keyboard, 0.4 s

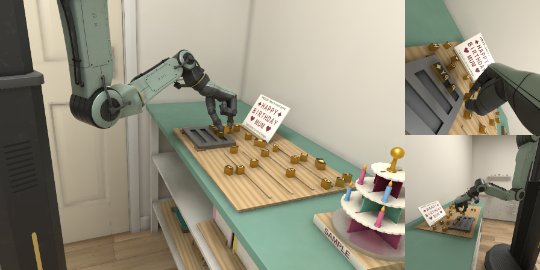R 104 366 1007, 27 92 -28, 85 -10 51, 7, tips 19 37 149, 21 73 150, 9 53 76, -13 51 68. Base. Camera 452, 2 38 93, 100 -6 0

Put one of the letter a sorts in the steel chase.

> a7 f25 w22 e8 l2 x7 thumb 1 1 0 middle 0 1 -1 ring 0 1 0
